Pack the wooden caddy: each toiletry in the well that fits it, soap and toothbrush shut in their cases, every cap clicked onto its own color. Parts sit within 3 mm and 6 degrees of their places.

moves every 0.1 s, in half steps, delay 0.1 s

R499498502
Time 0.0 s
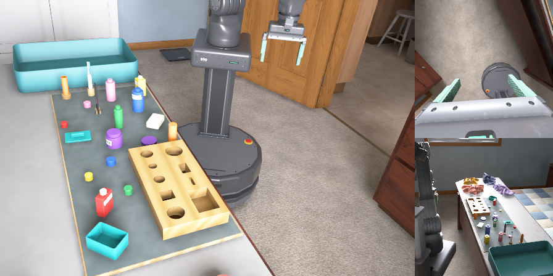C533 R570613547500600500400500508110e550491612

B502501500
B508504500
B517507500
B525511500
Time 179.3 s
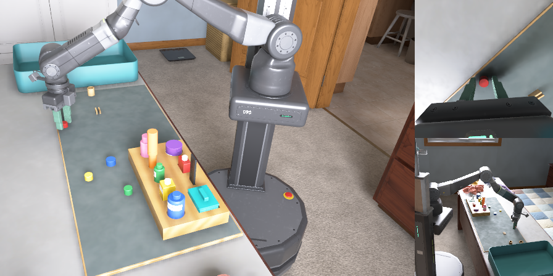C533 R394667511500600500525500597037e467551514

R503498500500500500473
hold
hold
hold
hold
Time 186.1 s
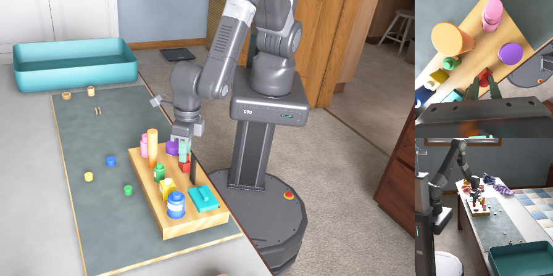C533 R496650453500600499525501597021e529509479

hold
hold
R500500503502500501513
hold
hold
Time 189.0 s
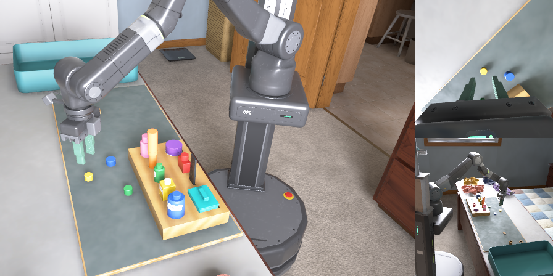C533 R431655447501600500525500597038e493536480

R503536502
R502520501
R502510501
hold
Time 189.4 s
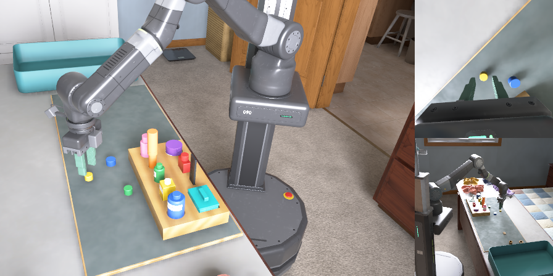C533 R431660447500600500525500597038e492539479

hold
hold
R503514500
R503530500
R503534500
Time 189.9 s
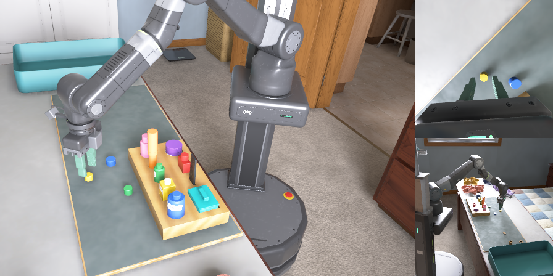C533 R431663446500600500525500597038e491542478

R502524501
R502512501
R502502501
hold
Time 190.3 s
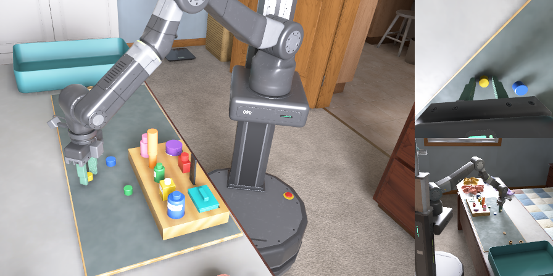C533 R431668446500600500525500597038e490544477

R502498501500500500472
hold
hold
hold
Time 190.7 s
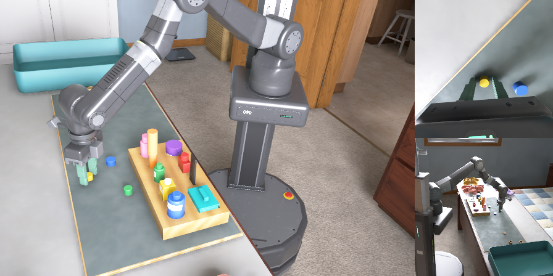C533 R431668446500600500525500597032e490544477

hold
hold
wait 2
R504476501
R512454496
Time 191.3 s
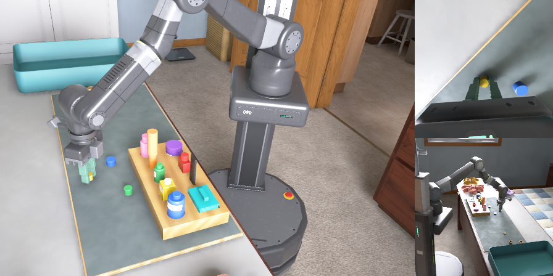C533 R431666446500600500525500597021e491543477

R534438490
R557436482
R573442473500500503500
R580456471502500504500
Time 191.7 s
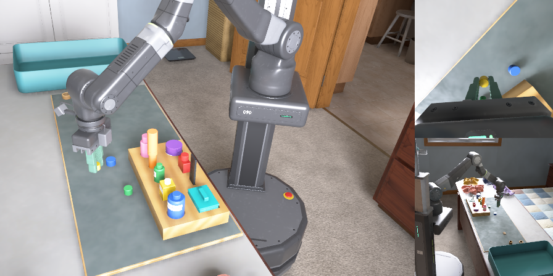C533 R442653442499600500525500597021e500531477

R584464469504500508500
R585466470504500512500
R586466468502498514500
R586468468502498514500
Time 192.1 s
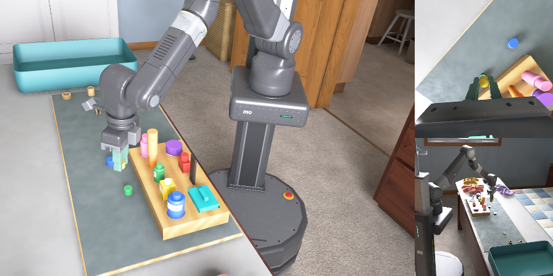C533 R460646435491600502525500597021e515521474

R584468469504500512500
R585470470504500512500
R585478470502500511500
R580490471501500508500
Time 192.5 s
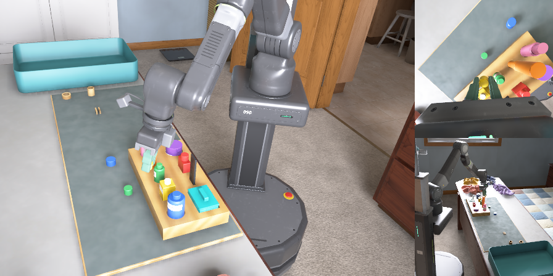C533 R479640428481598504525500597021e530514472

R556508481
R530520489
R512516496
hold
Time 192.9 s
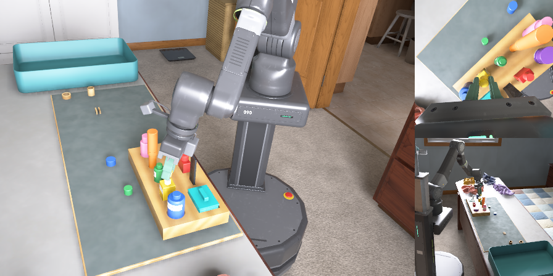C533 R487643425480598505525500597021e534515469

hold
hold
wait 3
R502504501
R503510500
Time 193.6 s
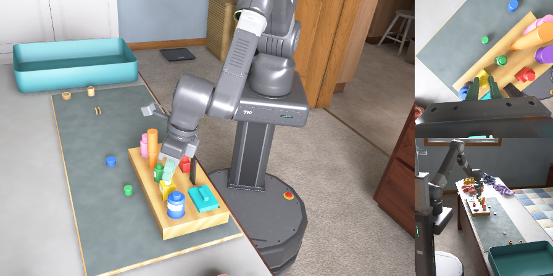C533 R487644425480598505525500597021e534515469

R503512500
R503508500
R500504503
R498500503
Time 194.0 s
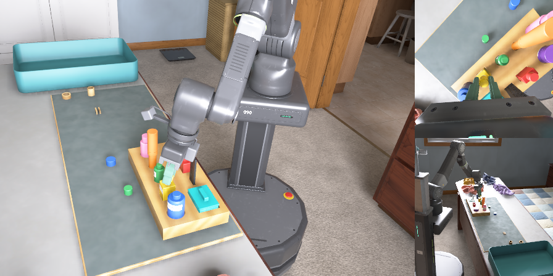C533 R487646424480598505525500597021e534517467

R498500503497500490500
R499504502495500479500
R502504501494500474500
R503504502494500474500
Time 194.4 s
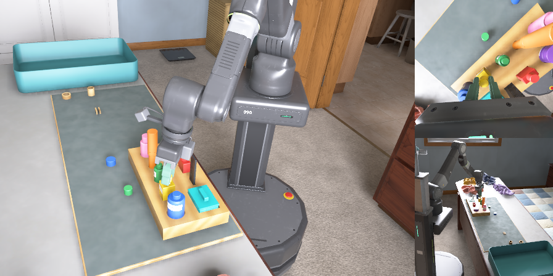C533 R486647425492600502525500597021e530517468

R503510502496500485500
R502516501
R503518500
R502520501500500500500
